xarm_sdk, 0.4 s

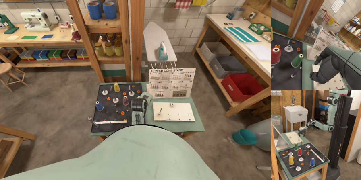R 511 31 1007, 8 -3 -100, 96 -28 8, 18, tips 20 30 149, 20 82 150, 8 52 89, -14 49 80. Base. Head 12 54. Camera 101 15 1747, 57 12 -81, 20 -98 0
arm.set_servo_cartesian([510.8, 30.7, 1006.9, 175.3, 0.2, 73.5])
arm.set_gripper_position(131)
arm.move_thumb(19.5, 30.4, 148.8)
arm.move_index(20.1, 82.1, 150.0)
arm.move_middle(8.3, 52.5, 89.2)
arm.move_ring(-13.7, 48.5, 79.7)
base.move(0.0, 0.0, 0.0)
head.move(11.5, 54.4)

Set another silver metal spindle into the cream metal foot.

arm.set_servo_cartesian([515.9, 65.2, 1003.6, 175.4, -0.1, 68.8])
arm.set_gripper_position(129)
arm.move_thumb(19.7, 30.4, 148.1)
arm.move_index(20.0, 81.6, 150.0)
arm.move_middle(8.2, 52.6, 89.4)
arm.move_ring(-13.7, 48.5, 79.8)
